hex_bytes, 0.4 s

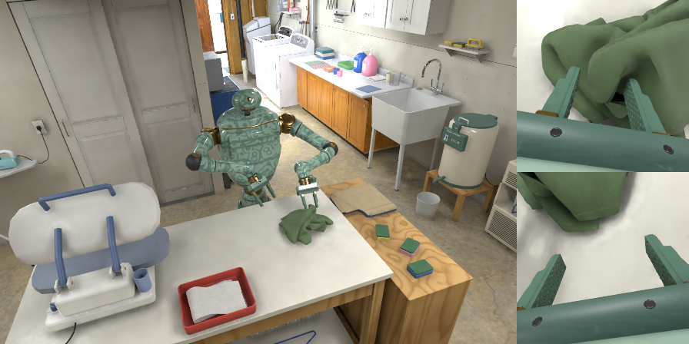R -33 1052 1464, 48 74 -47, -70 1 -71, 90. L 197 1076 1413, 15 77 -62, -97 0 -24, 51. Base. Camera 1162, -4 51 86, 100 8 0

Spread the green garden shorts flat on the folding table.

8008008008008008002D87FE7FF8017FF7FF800FFF800800800
